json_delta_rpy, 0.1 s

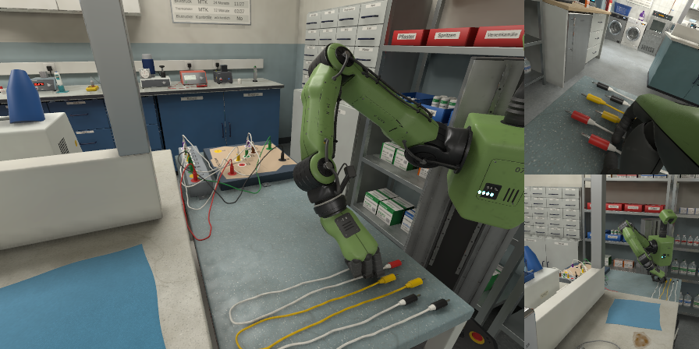R 434 -236 -4, -22 18 -96, 62 79 0, 6, tips 17 32 106, 18 62 108, 7 43 74, -10 40 66. Base. Camera 887 -210 411, -77 -45 -45, -51 86 1

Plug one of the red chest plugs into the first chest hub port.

{}
